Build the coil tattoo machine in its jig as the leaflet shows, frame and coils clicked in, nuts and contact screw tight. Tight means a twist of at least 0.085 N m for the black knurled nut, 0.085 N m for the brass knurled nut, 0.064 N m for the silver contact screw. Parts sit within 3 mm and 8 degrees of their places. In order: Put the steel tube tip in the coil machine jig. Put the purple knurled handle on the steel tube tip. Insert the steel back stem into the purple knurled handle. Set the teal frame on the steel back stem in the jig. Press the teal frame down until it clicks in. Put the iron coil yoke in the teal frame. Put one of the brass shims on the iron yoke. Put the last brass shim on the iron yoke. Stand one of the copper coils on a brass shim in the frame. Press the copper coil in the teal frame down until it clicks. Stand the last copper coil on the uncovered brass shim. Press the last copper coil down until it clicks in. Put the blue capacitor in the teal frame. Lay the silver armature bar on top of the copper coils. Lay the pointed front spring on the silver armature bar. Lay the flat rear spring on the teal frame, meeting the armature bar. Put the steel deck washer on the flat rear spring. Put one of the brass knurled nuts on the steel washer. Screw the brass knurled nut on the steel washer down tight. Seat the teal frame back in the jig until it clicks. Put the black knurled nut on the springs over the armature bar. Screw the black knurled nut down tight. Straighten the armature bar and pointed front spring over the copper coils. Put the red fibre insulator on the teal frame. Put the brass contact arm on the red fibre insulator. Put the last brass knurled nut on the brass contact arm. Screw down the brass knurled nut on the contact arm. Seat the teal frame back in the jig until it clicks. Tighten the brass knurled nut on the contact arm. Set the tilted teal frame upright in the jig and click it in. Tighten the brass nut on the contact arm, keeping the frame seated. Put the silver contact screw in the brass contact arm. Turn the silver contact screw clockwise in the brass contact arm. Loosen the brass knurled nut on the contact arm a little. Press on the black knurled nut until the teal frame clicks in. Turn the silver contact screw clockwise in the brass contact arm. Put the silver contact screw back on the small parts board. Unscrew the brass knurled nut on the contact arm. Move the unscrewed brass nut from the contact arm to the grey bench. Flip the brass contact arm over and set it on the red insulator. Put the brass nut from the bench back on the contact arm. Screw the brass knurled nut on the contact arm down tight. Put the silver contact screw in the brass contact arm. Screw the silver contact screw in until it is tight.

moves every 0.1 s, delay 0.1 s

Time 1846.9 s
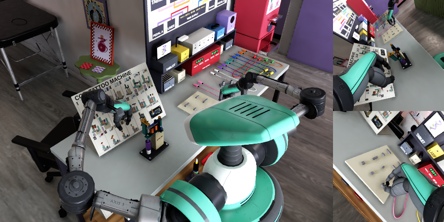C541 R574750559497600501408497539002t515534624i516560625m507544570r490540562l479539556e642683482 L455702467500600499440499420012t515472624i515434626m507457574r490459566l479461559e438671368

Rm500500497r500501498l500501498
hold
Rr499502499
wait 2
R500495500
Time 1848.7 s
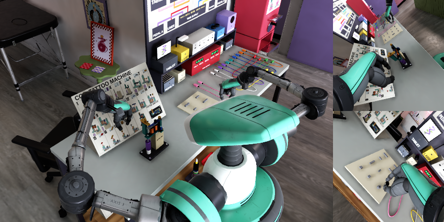C541 R574740559497600501408497539003t515534624i516560626m507544566r490542559l479540554e642683481 L455702467500600499440499420012t515472624i515434626m507457574r490459566l479461559e438671368

R473478478500491499500
R466479473500488500500
R463479471500488501500e496503506
R462478470499488500500t502507498i501493498e494504509
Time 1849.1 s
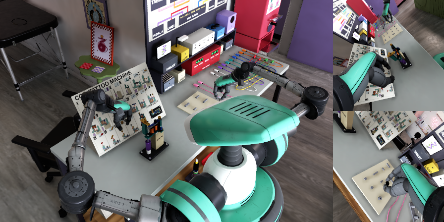C541 R563731551498600501404497528003t515534624i516560626m507544566r490542559l479540554e642682482 L455702467500600499440499420012t515472624i515434626m507457574r490459566l479461559e438671368

R462477470500488500500t502506498i500494498e491503512
R462478470500488500500e489502514
R463478470500488500500e488504515
R462477470499488500500
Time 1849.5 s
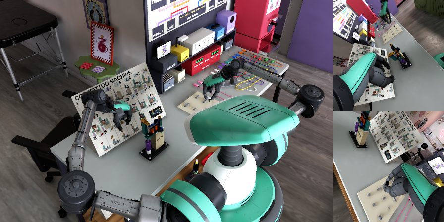C541 R547723538497600501401497511003t516533624i516560626m507544566r490542559l479540554e639683486 L455702467500600499440499420012t515472624i515434626m507457574r490459566l479461559e438671369

R462478470499488500500
R462478470500488501500
R463479470500488501500
R462481469500488500500t499506499
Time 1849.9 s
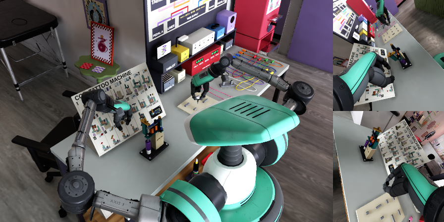C541 R532713527497600501400497495003t516533624i516560626m507544566r490542559l479540554e632684494 L455702467500600499440499420012t515472624i515434626m507457574r490459566l479461559e438671368

R460485468500488500500
R459487468500487500500
R459489468499487500500e462501522
R459490468499487501500e461499519
